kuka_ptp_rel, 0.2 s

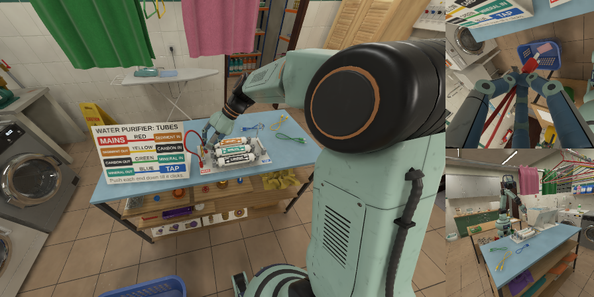R joints -3 16 95 39 68 126, 471 175 279, -5 59 -81, -77 -54 -35, 0, tips 0 -8 148, 4 2 146, -6 8 148. Torso joints 293. Base. Head -12 46. Camera 50 195 687, 68 -14 -72, -20 -98 0

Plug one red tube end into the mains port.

PTP_REL {A1 -0.09, A2 0.00, A3 0.01, A4 -0.03, A5 -0.07, A6 0.08}
SET_base({forward -1.2, left 4.7, turn_left 0.00})
